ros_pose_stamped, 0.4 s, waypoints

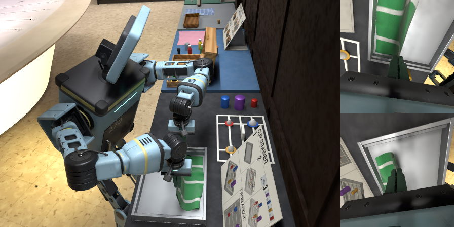R 495 -167 134, -1 0 -100, -92 -40 0, 2. L 412 37 142, 1 0 -100, -92 -40 0, 2. Base. Camera 870 -750 999, -44 67 -60, 87 50 -7
right_pose: {position: {x: 0.4954, y: -0.1668, z: 0.1345}, orientation: {x: 0.836, y: -0.549, z: -0.002, w: 0.002}}
right_gripper: {position: 0.0021}
left_pose: {position: {x: 0.4124, y: 0.0366, z: 0.1419}, orientation: {x: -0.837, y: 0.548, z: -0.003, w: 0.001}}
left_gripper: {position: 0.0021}
base: {forward: 0.0000, left: 0.0000, turn_left: 0.000}

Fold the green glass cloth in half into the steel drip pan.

right_pose: {position: {x: 0.4383, y: -0.1912, z: 0.0787}, orientation: {x: 0.836, y: -0.549, z: -0.003, w: 0.002}}
right_gripper: {position: 0.0000}
left_pose: {position: {x: 0.3562, y: 0.0114, z: 0.0850}, orientation: {x: -0.836, y: 0.548, z: -0.002, w: 0.000}}
left_gripper: {position: 0.0000}
